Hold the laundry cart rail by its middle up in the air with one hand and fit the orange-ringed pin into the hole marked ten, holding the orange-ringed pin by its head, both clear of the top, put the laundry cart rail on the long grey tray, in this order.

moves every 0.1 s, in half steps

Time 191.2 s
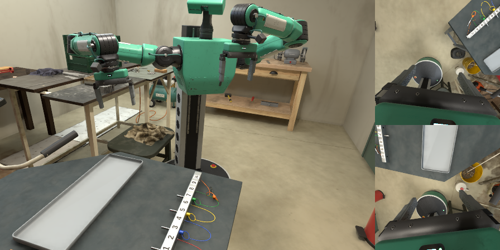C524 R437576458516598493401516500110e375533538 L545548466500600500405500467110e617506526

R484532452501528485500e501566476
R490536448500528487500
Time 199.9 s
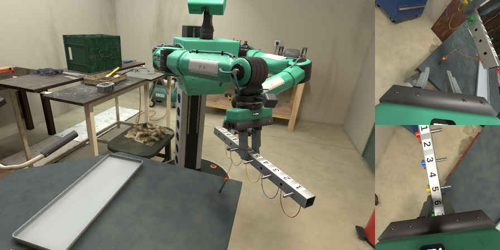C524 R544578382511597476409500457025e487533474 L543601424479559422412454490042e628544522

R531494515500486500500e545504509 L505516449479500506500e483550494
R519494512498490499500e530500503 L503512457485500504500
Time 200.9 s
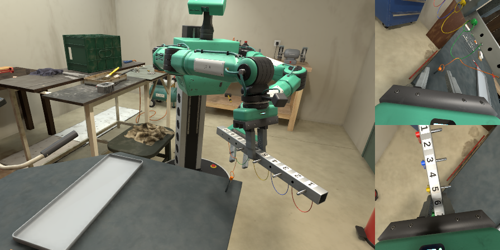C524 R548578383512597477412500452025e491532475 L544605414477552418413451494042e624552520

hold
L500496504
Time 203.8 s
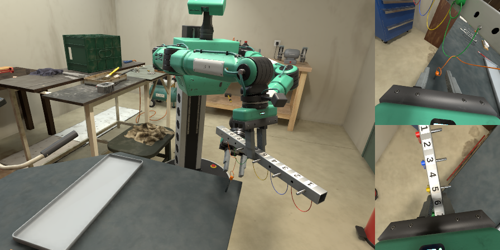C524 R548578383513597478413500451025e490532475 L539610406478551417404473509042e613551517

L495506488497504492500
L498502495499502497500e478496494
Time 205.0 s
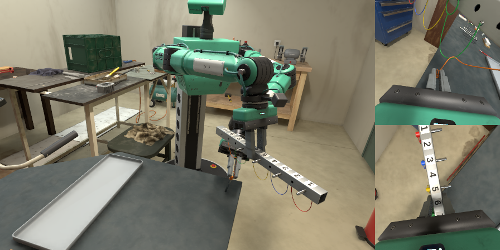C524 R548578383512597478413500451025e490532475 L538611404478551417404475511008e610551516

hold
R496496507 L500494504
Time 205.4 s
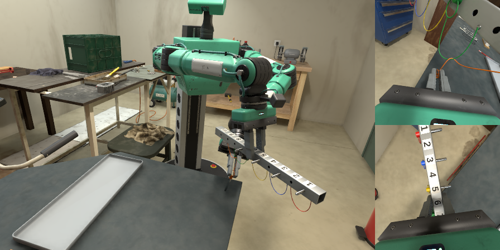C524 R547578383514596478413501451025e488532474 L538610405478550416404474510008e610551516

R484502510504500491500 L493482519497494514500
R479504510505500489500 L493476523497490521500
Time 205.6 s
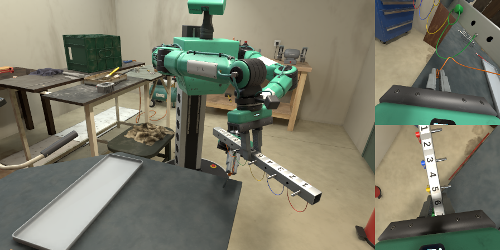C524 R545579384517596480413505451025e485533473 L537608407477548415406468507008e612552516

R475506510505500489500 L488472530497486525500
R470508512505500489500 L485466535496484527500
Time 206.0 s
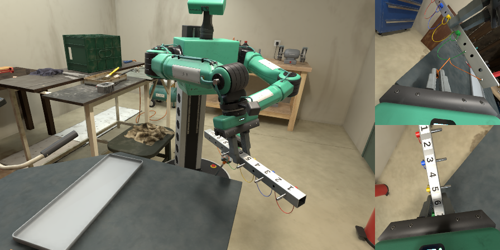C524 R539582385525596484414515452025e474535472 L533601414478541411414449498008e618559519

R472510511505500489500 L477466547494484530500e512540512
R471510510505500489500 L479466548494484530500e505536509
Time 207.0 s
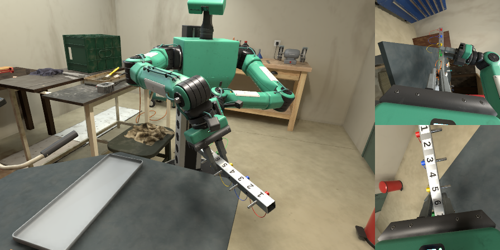C524 R526589388541591494418534454025e456543472 L524583431488523403459410484008e616579523

R498496504 L501478503496488522500e483520503
L508484493497492516500e491508500
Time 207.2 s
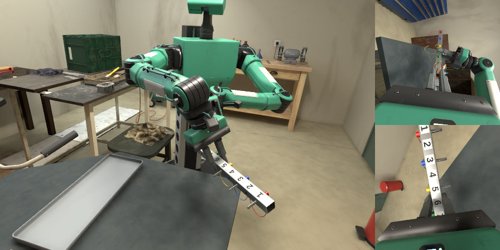C524 R526589388542591494418534454025e456543472 L524581430490521403467407484008e614581524

L512490486497496510500e496502500
L513492482498498504500e498498499
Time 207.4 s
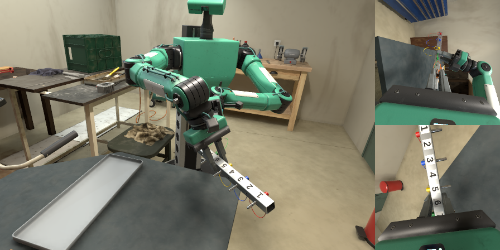C524 R526589388541591494418534454025e456543472 L526581428491520402470406484008e614581524

L512494484e499496497
L511496487e499496497
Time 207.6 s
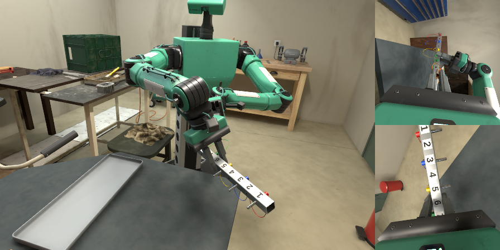C524 R526589388541591494418534454025e455544472 L527580426491520402470406484008e614581523

L508498493e498498499
Le498498499
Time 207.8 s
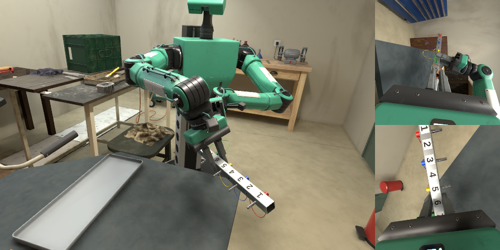C524 R526589388541591494418534454025e455543472 L528580425491520402470406484008e614581523

L501498503
L501496503
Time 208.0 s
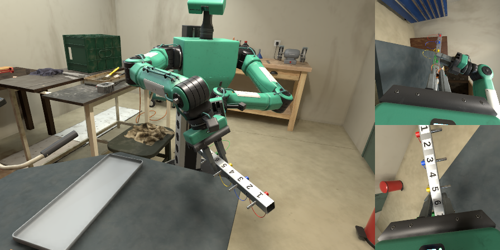C524 R526589388541591494418534454025e455543472 L527580425491520402470406484008e614580523

hold
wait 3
R503492504
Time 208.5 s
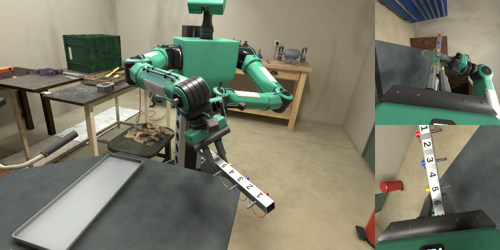C524 R526589388541591494418534454025e455543472 L527580425491520402470406484008e614580523

hold
hold
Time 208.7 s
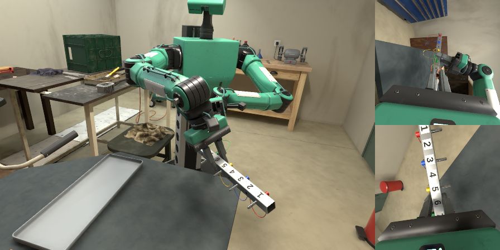C524 R526589388541591494418534454025e456543472 L527580425491520402470406484008e614580523

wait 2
L500498504
L497498505499500502500
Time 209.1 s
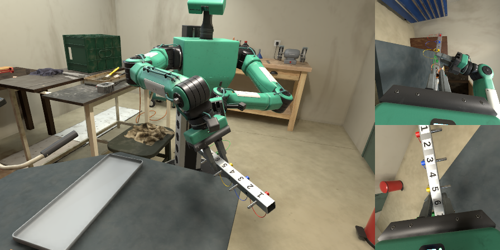C524 R526589388541591494418534454025e456543472 L527581425491520402470406484008e614580523

L496498505
L492500503501502503500
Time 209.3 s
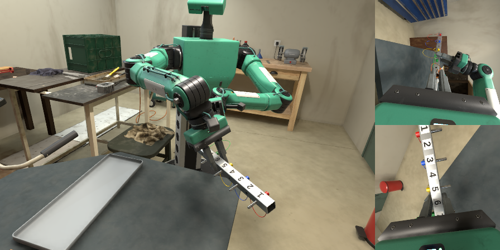C524 R526589388541591494418534454025e456543472 L527581425491520402471406484008e613581523

L490500502
L491500500502502501500
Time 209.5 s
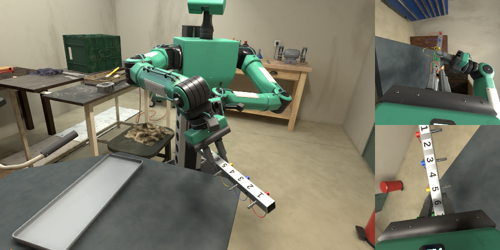C524 R526589388541591494418534454025e456543472 L526581425490520403471406484008e613581523

L492500498500502500500
L495500497
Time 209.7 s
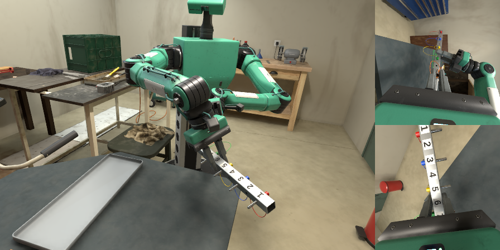C524 R526589388541591494418534454025e456543472 L524581424489520403471406484008e612581523

L494502499
L492500498
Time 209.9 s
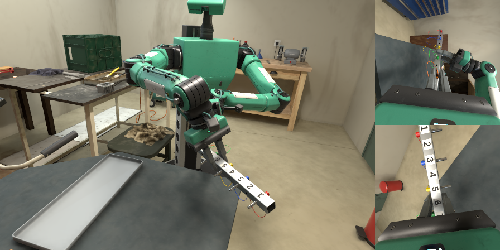C524 R526589388541591494418534454025e456543472 L524582424489520403471406484008e611581523

L492500498
L492500498
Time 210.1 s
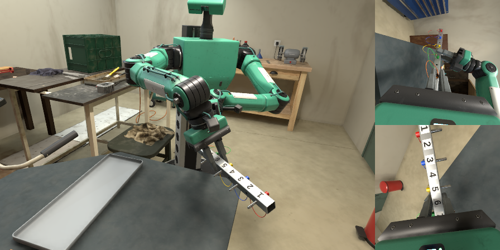C524 R526589388541591494418534454025e456543472 L523582423489520403471406484008e610582523

L492500498
L494500499e491494496
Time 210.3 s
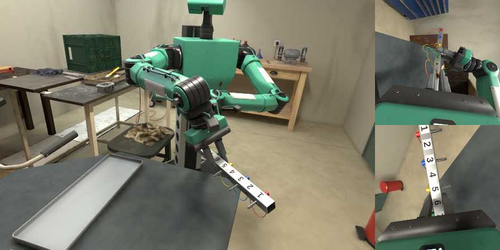C524 R526589388541591494418534454025e456543472 L521583423489520403471406484008e608582522

L494502499
L494500499
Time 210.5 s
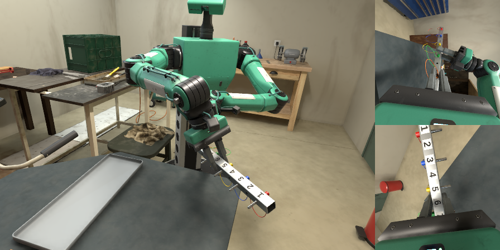C524 R526589388541591494418534454025e456543472 L521583422489520403471406484008e608581522

L492500498
L492500498
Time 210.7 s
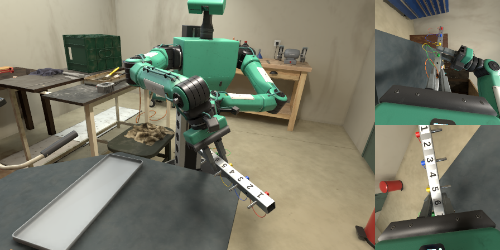C524 R526589388541591494418534453025e456543472 L520583422489520403471406484008e607581522

L492500498
L490502497
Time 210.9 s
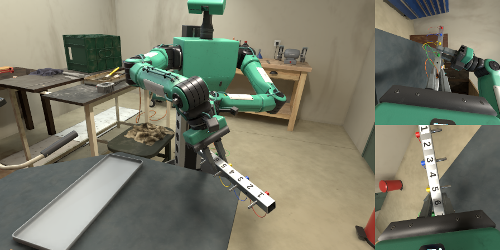C524 R526589387541591494419534452025e456543472 L519584421489520403471406484008e606581522

L490502497
L491502496
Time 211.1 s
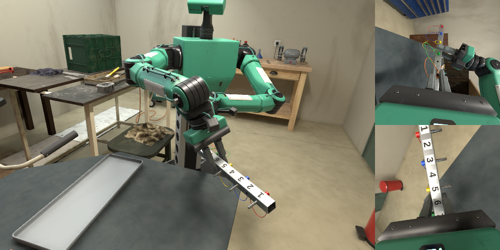C524 R526589388541591494419534453025e456543472 L518584421489520403471406484008e604582521

L493500496
L491500496
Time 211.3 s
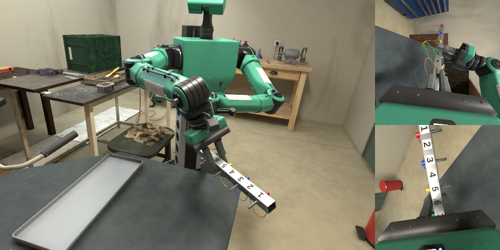C524 R526589387541591493419534452025e456543472 L517584420489520403471406484008e603582521

L491502496
L491502496
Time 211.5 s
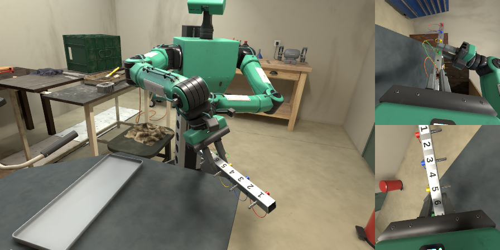C524 R526589387541591494419534452025e456543472 L516585420489520403471406484008e602582521

L491502496
L491502496e487494496
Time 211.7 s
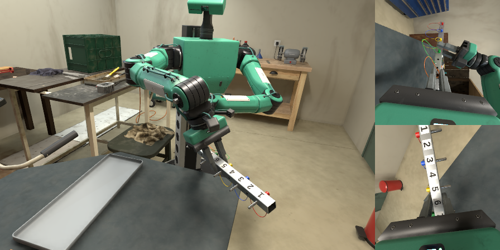C524 R526589387541591494419534452025e456543472 L515585419489520403471406484008e601582521

L491502496
L491500496
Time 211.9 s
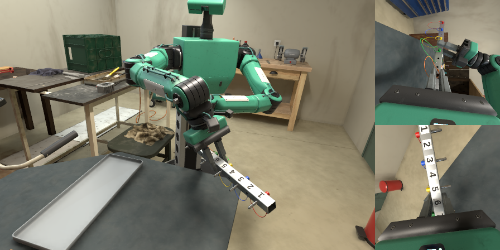C524 R526589387541591494419534453025e456543472 L514586419489520403471406484008e600581521

L493500496
L495502497
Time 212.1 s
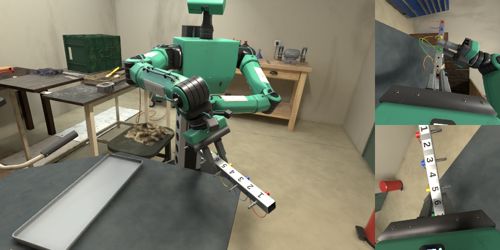C524 R526589387541591494419534453025e456543472 L513586418489520403471406484008e599581520

R504494506 L493502496
L493500496
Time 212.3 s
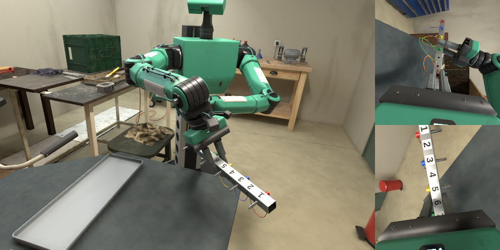C524 R526589387542591493419534452025e456544472 L512586418489520403471406484008e598582520

hold
hold
hold
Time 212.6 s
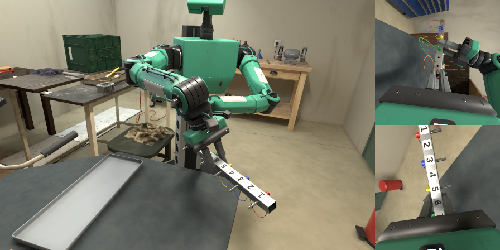C524 R525589387542591494419534451025e456544472 L512586418489520403471406484008e597581520

L501498503
L505496504
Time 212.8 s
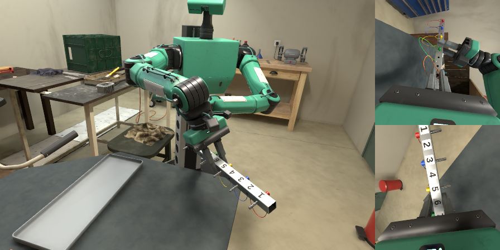C524 R526589387542591494419534452025e456544472 L512586418489520403471406484008e598582520

L509494504
L511494505
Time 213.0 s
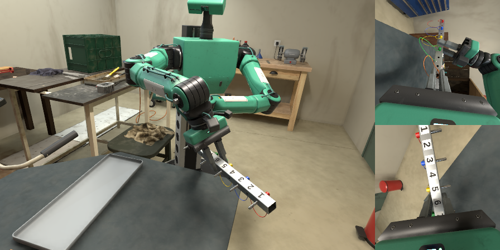C524 R526589388542591494419534453025e456543472 L513586418489520403471406484008e599582521

L508494506
L505496504500498500513
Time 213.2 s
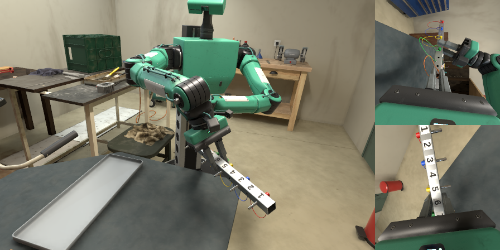C524 R526589388542591494418534454025e456543472 L514586419488520403471406484008e599582521

L503496508
L504494520e509498500
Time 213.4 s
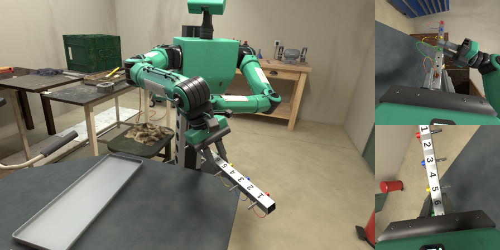C524 R526589388541591494418534454025e456543472 L514586419489521403471406483021e599582521

L507490537e519500503
L508486553e523508507
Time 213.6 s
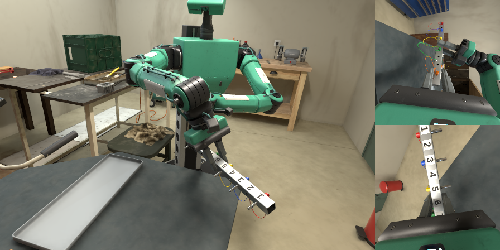C524 R526589388541591494418534454025e456543472 L514585424489520403471406483021e602582521

R500492504 L508484566e529510510
R496494505500502500500 L509484571e528514511
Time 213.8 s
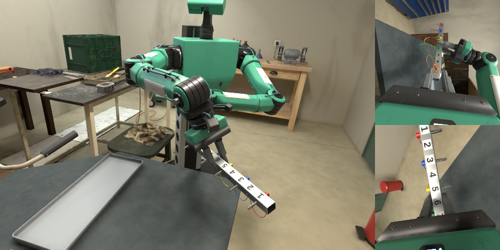C524 R526589388541591494418534454025e456543472 L515583431489520403471406484021e605583522

R484494505499506502500 L507486563e524510510
R470494507497512505500 L505488549
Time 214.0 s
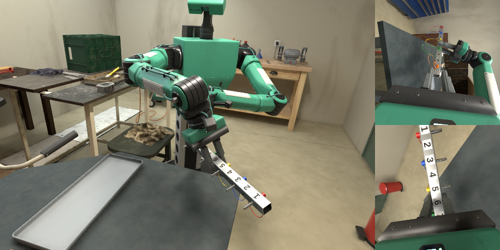C524 R524589388540591492416533457025e454543472 L516582438489520403471406483021e608584523

R449494508498518508500 L503492530
R430494510500522509500 L503494517
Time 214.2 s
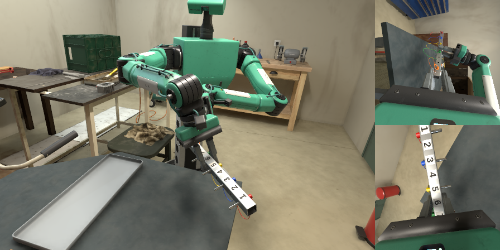C524 R517589388536593489412530463025e449543473 L516581440489520403471406483021e609585524

R414498511499524511500
R403504512498526513500e435492519
